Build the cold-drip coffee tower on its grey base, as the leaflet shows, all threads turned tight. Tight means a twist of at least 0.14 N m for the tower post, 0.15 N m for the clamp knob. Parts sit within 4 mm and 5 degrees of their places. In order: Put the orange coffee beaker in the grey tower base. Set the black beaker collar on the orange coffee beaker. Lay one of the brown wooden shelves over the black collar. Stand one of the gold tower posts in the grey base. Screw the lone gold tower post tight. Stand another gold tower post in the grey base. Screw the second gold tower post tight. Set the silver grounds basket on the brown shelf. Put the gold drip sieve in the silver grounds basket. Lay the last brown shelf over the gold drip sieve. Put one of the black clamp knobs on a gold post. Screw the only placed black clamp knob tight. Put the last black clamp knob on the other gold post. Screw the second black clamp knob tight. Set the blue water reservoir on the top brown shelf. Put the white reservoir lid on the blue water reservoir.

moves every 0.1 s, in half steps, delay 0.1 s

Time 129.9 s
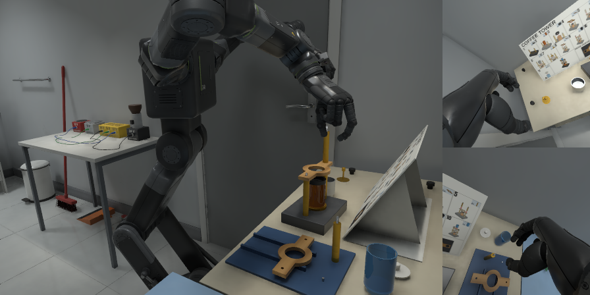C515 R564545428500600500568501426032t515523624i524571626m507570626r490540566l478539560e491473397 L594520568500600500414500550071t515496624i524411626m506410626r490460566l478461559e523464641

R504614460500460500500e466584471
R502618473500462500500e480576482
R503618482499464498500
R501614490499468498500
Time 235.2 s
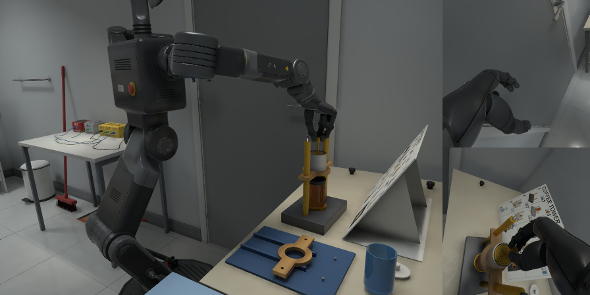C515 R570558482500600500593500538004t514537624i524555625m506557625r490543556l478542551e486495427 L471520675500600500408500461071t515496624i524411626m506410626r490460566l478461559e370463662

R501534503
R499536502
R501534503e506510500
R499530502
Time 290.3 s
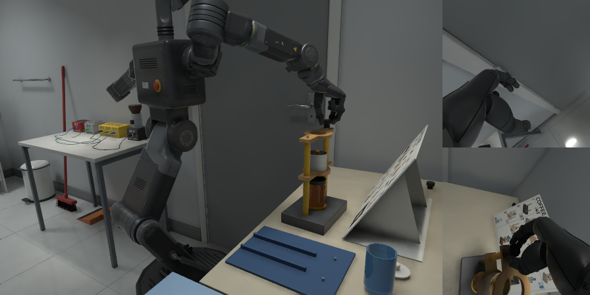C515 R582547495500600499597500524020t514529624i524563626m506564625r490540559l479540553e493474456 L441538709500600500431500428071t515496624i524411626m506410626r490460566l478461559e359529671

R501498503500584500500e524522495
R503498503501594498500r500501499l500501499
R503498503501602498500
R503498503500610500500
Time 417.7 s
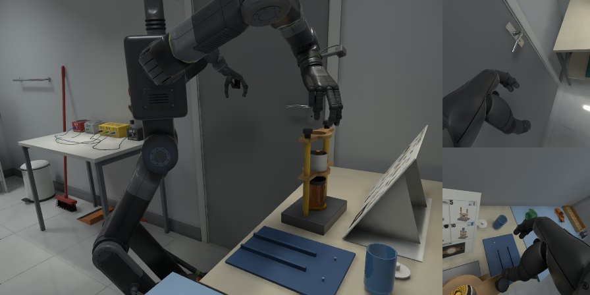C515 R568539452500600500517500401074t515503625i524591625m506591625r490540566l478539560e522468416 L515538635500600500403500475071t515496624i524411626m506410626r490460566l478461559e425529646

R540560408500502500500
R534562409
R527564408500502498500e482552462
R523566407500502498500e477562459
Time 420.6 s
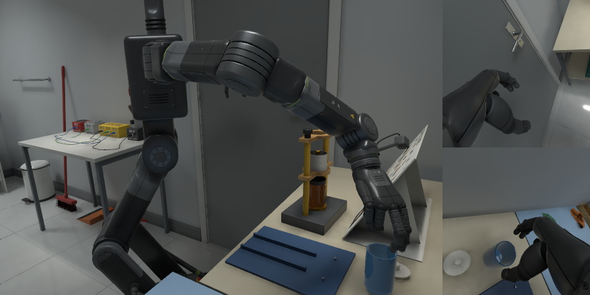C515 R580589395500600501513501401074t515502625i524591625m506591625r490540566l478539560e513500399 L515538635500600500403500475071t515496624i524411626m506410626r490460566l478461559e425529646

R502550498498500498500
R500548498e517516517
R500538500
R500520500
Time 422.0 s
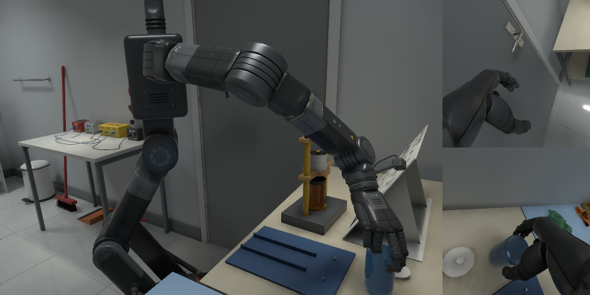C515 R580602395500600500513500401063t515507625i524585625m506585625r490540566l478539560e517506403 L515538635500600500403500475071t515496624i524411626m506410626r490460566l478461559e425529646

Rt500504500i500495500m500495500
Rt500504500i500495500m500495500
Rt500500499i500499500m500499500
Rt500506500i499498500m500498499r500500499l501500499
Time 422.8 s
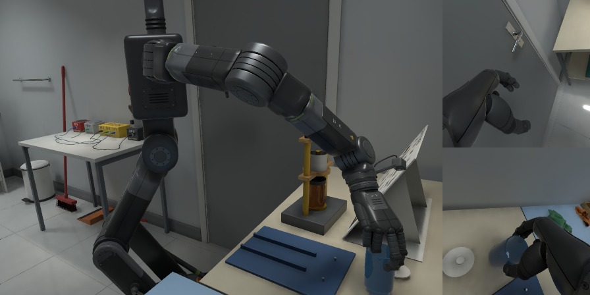C515 R580602395500600500513500401053t515512625i523580625m506579625r490540563l479539557e517506403 L515538635500600500403500475071t515496624i524411626m506410626r490460566l478461559e425529646

Rt500515498l500500498
Rr500500497l500500498
Rm500492499l500500498
R500496500r500501497l500501498
R500482500
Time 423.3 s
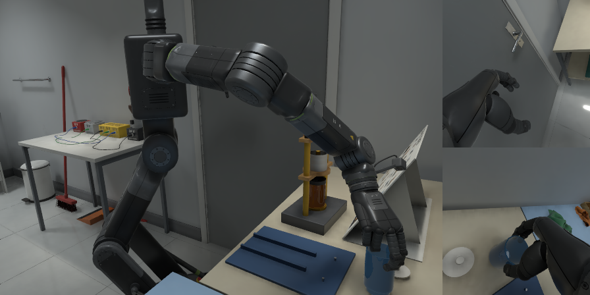C515 R580602394500600500513500401052t515511624i524579625m506579625r490540559l479540554e517506403 L515538635500600500403500475071t515496624i524411626m506410626r490460566l478461559e425529646

R500460502500498500500
R501432504500490500500t501516498r500501499l500501498
R499412508500482500500
R500396514500476500500
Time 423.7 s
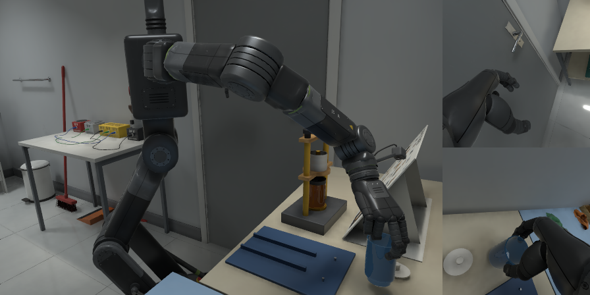C515 R581593395500600500517499401052t515511624i524579625m506579625r490541557l478541552e514503401 L515538635500600500403500475071t515496624i524411626m506410626r490460566l478461559e425529646

R500386524502472500500r499501499l500501500
R502384538502468500500e459460472 Le500502500
R504386548500466500500
R506394558500466502500
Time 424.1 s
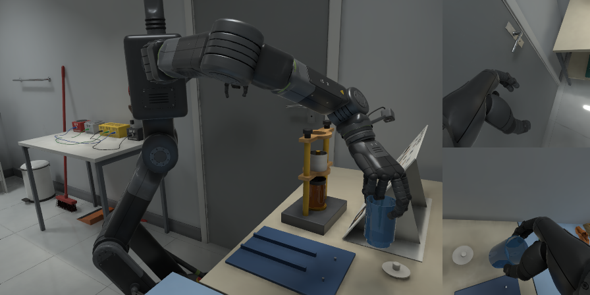C515 R581572400501600500535500406052t515511624i524579625m506579625r490542556l478542551e505495394 L515538635500600500403500475071t515496624i524411626m506410626r490460566l478461559e425529646

R505400564500466502500
R506404572500464502500
R507408578500464500500
R506412586500462500500e505474505
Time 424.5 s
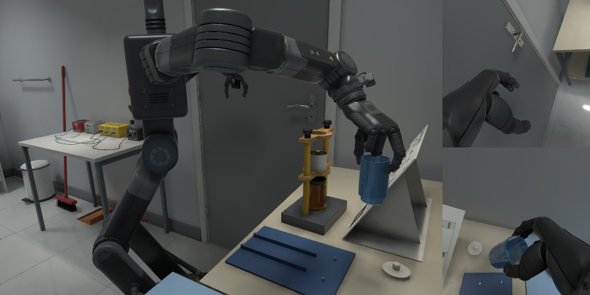C515 R581553413500600500556500417052t515511624i524579625m506579625r489542556l478542551e501490392 L515538635500600500403500475071t515496624i524411626m506410626r490460566l478461559e425529646

R505416590500462500500t502515498r500501499e512470510
R501420593500462500500e514466514
R500424595502464500500
R496428596502464502500
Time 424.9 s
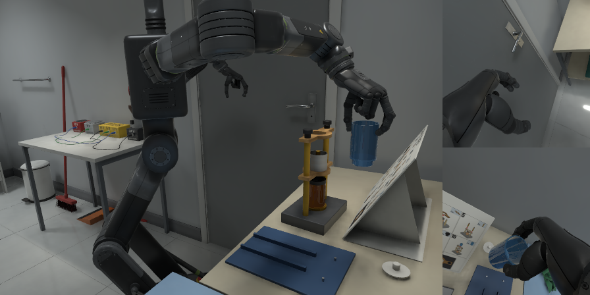C515 R582538430501600500575500433053t516511624i524579625m506579625r490543556l478542551e503485393 L515538635500600500403500475071t515496624i524411626m506410626r490460566l478461559e425529646

R492430601500462502500
R486436602500462500500
R483442604500464500500
R479448607502466500500e527462530
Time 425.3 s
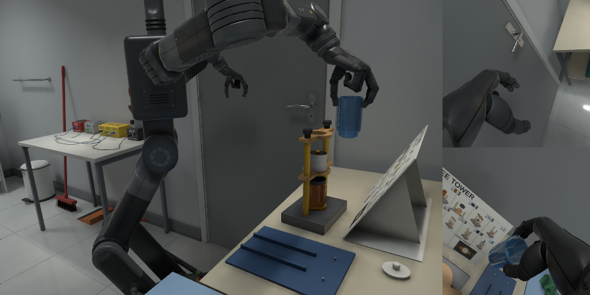C515 R580525449500600500589500453052t516511624i524579625m506578625r490543556l478542551e508480397 L515538635500600500403500475071t515496624i524411626m506410626r490460566l478461559e425530646

R476454609502466500500e530460536
R472466610502468500500e533464541
R469480608500470502500e535472543
R475510591500474502500e534488537
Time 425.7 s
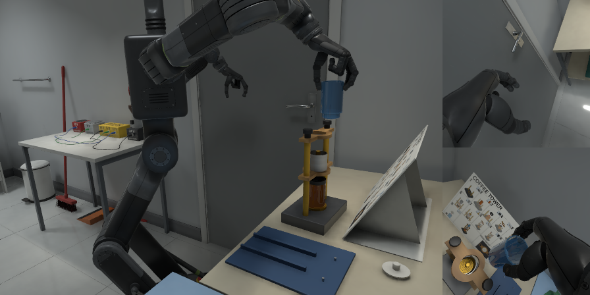C515 R574517470501600501596500474052t516511624i524579625m506578625r490543556l478542551e513473404 L515538635500600500403500475071t515496624i524411626m506410626r490460566l478461559e425529646

R483536566500478500500e527500526
R492550536502486500500
R498542512
R500526498
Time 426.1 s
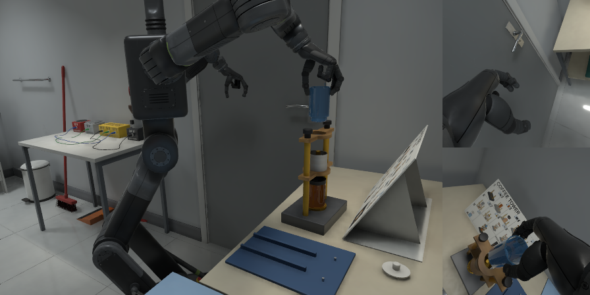C515 R571524482500600501599500486052t516511624i524579625m506578625r490543556l478542551e519472410 L515538636500600500403500475071t515496624i524411626m506410626r490460566l478461559e425529646

hold
hold
hold
hold
Rt500516499
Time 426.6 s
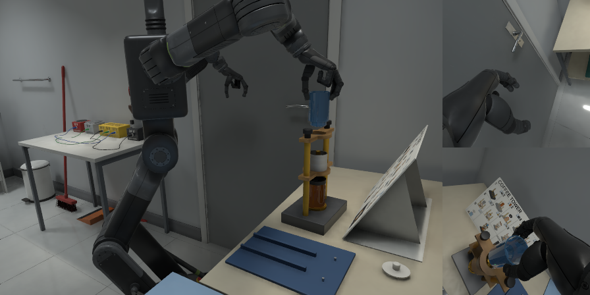C515 R571526481500600501599500486052t516511624i524579625m506578625r490543556l478542551e519473410 L515538635500600500403500475071t515496624i524411626m506410626r490460566l478461559e425529646

hold
R501498496
hold
hold
hold
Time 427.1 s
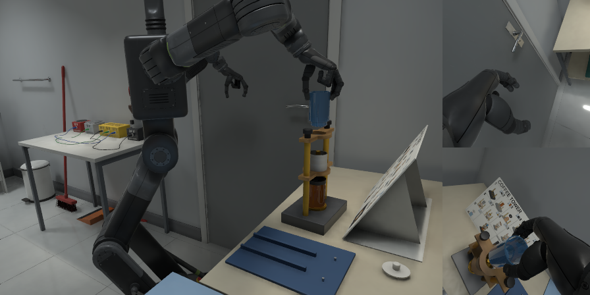C515 R571526481500600501599500486052t515511625i524579625m506578625r490543556l478542551e519473409 L515538635500600500403500475071t515496624i524411626m506410626r490460566l478461559e425529646

R498512498
R495524497
R493530497
R495522497
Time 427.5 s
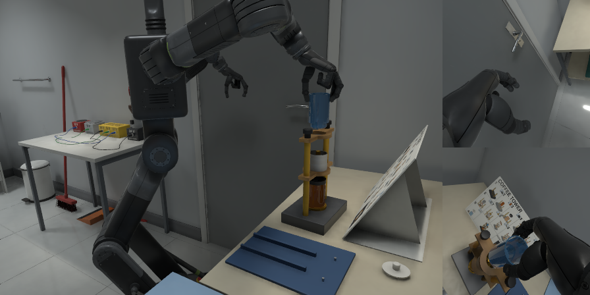C515 R571528481500600501599500486052t515511625i524579625m506578625r490543556l478542551e519474409 L515538635500600500403500475071t515496624i524411626m506410626r490460566l478461559e425529646

R498518498
R500518498
R500522498
R500524498
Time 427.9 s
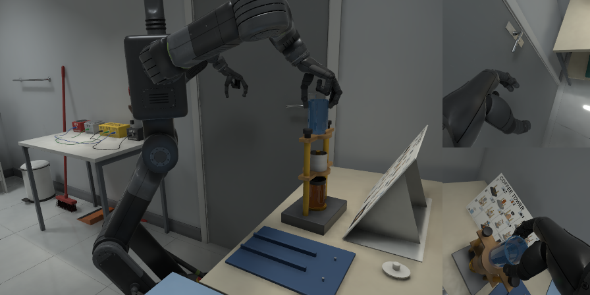C515 R570532481500600501599500486052t515511625i524579625m506578625r490543556l478542551e520476409 L515538635500600500403500475071t515496624i524411626m506410626r490460566l478461559e425529646

R500516498
hold
hold
R502500500
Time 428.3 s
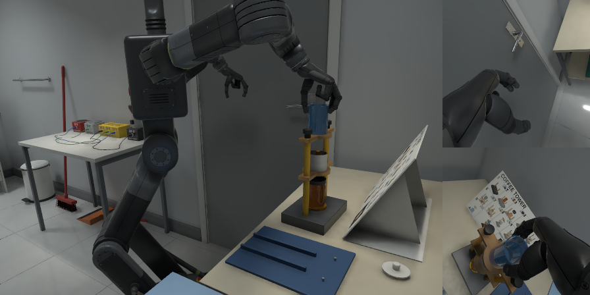C515 R570536481500600501599500486052t515511625i524579625m506578625r490543556l478542551e520478409 L515538635500600500403500475071t515496624i524411626m506410626r490460566l478461559e425529646

R502498502
hold
R500500500
hold
hold
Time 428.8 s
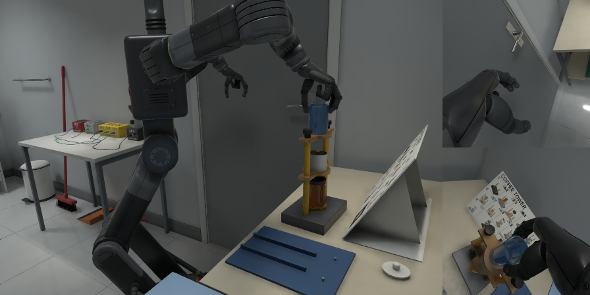C515 R571536481500600501599500486052t515511625i524579625m506578625r490543556l478542551e520478409 L515538635500600500403500475071t515496624i524411626m506410626r490460566l478461559e425529646

Rt501512499i499494500m500494499
Rt500504500i500498500m500498500
Rt500499500i500501500m500501500
Rt500499500i500501500m500501500
Rt500498500i500502500m500502500
Rt500498500i500502500m500502500
Rt500495500i500506500m500507500r500499501l500499501
Rt500495500i500508500m500508500r500499502l500500503
Rt500497500r500498506l500499504
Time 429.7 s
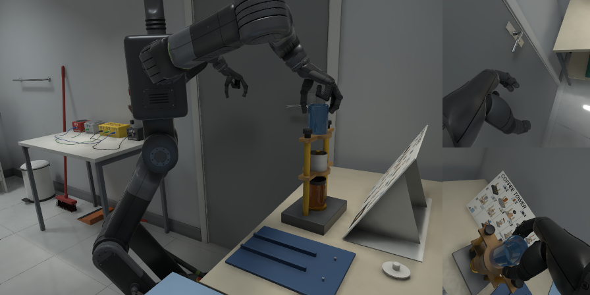C515 R570536481500600501599500486064t515506625i524585626m506585626r490542557l478542552e520478409 L515538635500600500403500475071t515496624i524411626m506410626r490460566l478461559e425529646

Ri499503500r500499504l501498506
R502496500r501498504l501498504
R502482500r500498503l501500502
R500468498r500499503l500500502
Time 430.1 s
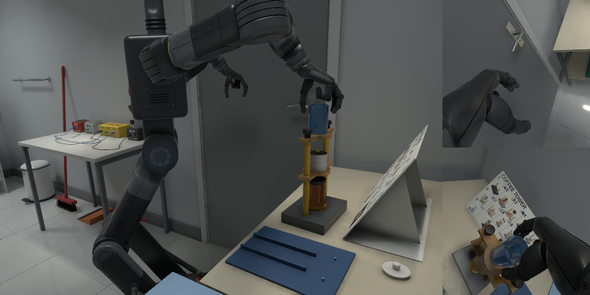C515 R571535481500600501599500486070t515504625i524589626m506589626r490540562l478540558e520478409 L515538635500600500403500475071t515496624i524411626m506410626r490460566l478461559e425529646

R500458498
R500462498e494480501
R500474498r500501501l501499501
Rr500501501
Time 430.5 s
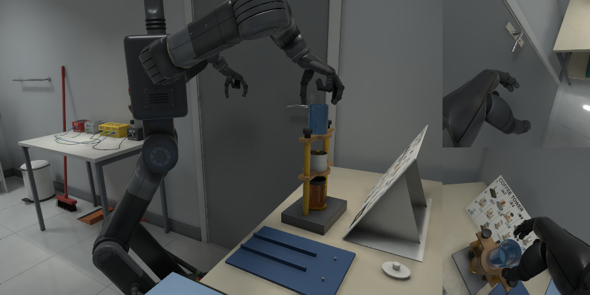C515 R571529481500600501599500486070t515504625i523589626m506589626r490539565l478540559e519475409 L515538635500600500403500475071t515496624i524411626m506410626r490460566l478461559e425529646

Rr500501501
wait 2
R502482498t500505500i500496500m500494500
R501468492t500510500i500490500m500489500
R499462468500502500500t500511500i500489500m500488500
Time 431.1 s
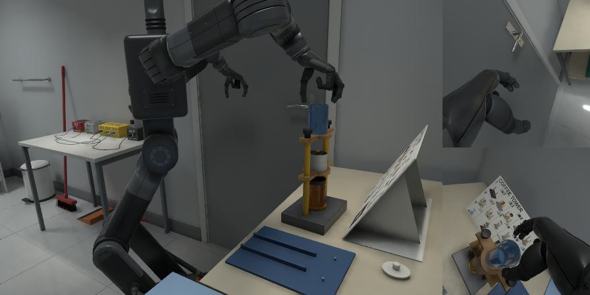C515 R571527481500600501599500486068t515505625i523588626m506588626r490540566l479539560e519474409 L515538635500600500403500475071t515496624i524411626m506410626r490460566l478461559e425529646

R498474438500504500500t500510500i500489500m500488500
R497504411500508500500t500510500m500494500
R497536399500510500500t500508500i500494500m500495500
R497560399498510500500t500503500i500496500e440544443
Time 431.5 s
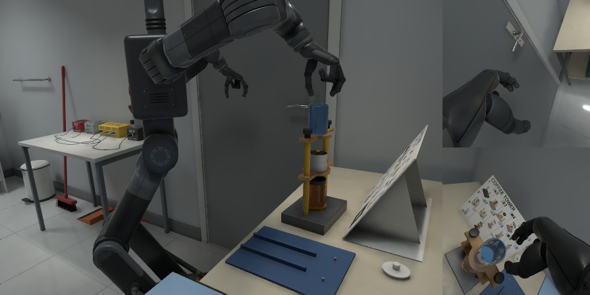C515 R571523472500600501599500484041t515518625i523575626m506573626r490540566l479539560e513475403 L515538636500600500403500475071t515496624i524411626m506410626r490460566l478461559e425529646

R500568401498512500500m500497499e441544451
R505572408500512500500t500501500m500499500e447544460
R510578413500512500500e452542465
R517582416500512500500
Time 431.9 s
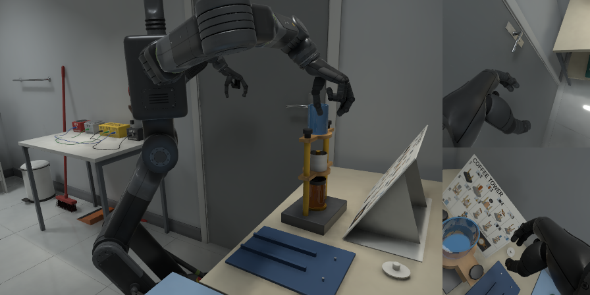C515 R571535453500600501597500477034t515522625i523571626m506570625r490540566l479539560e502484393 L514538635500600500403500475071t515496624i524411626m506410626r490460566l478461559e425530646

R523584421498512500500
R530586424498512500500
R535586429500512500500
R540588433500510500500
